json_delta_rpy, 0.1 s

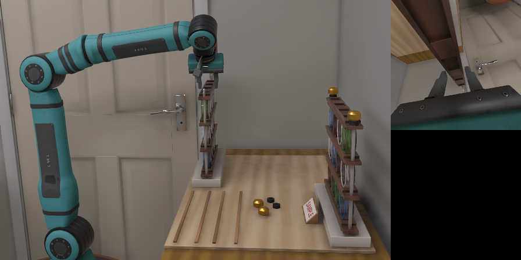R 527 192 311, -14 59 -79, -97 -23 0, 43. Camera 1047 -1423 560, -32 92 -23, 95 33 -3

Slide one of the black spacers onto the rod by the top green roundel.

{"arm": {"position": {"x": 15.7, "y": -8.7, "z": 8.4}, "rotation": {"roll": -1.0, "pitch": -0.2, "yaw": 0.0}}}
